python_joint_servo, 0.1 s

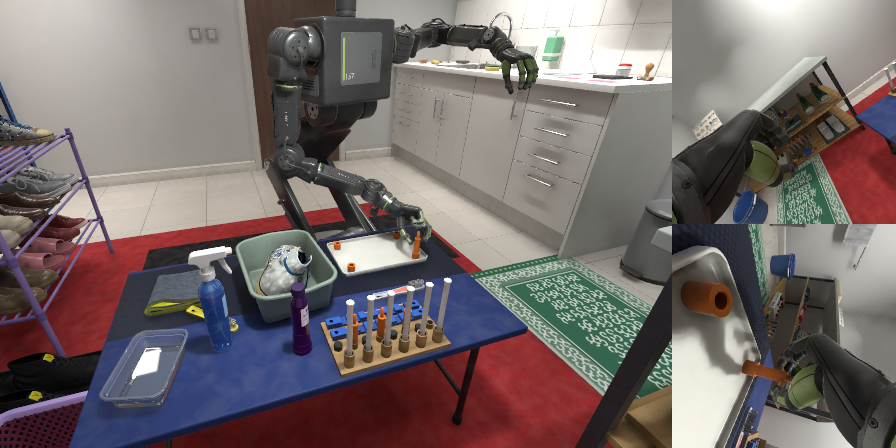R joints -5 6 -49 79 -73 -31 19, 390 0 74, 76 -35 -56, 44 90 5, 29, tips 15 25 124, 24 68 125, 6 69 125, -10 42 63, -22 40 57. L joints 73 113 -75 121 119 -29 -28, 394 412 499, 36 -14 -92, -85 35 -39, 30, tips 15 -24 124, 21 -69 126, 4 -70 125, -13 -71 121, -27 -72 110. Torso joints 308. Base. Camera 980 -777 631, -70 54 -47, 61 79 0
right.servo_j([-0.090, 0.097, -0.860, 1.383, -1.282, -0.545, 0.335])
right.gripper.move(0.029)
right.move_thumb(0.015, 0.025, 0.124)
right.move_index(0.024, 0.068, 0.125)
right.move_middle(0.006, 0.069, 0.125)
right.move_ring(-0.010, 0.042, 0.063)
right.move_little(-0.022, 0.040, 0.057)
left.servo_j([1.273, 1.967, -1.305, 2.112, 2.072, -0.499, -0.484])
left.gripper.move(0.030)
left.move_thumb(0.015, -0.024, 0.124)
left.move_index(0.021, -0.069, 0.126)
left.move_middle(0.004, -0.070, 0.125)
left.move_ring(-0.013, -0.071, 0.121)
left.move_little(-0.027, -0.072, 0.110)
torso.move(0.308)
base.move(0.000, 0.000, 0.000)

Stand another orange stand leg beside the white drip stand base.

right.servo_j([-0.126, 0.114, -0.862, 1.512, -1.160, -0.584, 0.174])
right.move_ring(-0.011, 0.042, 0.065)
right.move_little(-0.021, 0.040, 0.059)
left.gripper.move(0.031)
left.move_index(0.021, -0.070, 0.126)
left.move_middle(0.004, -0.070, 0.126)
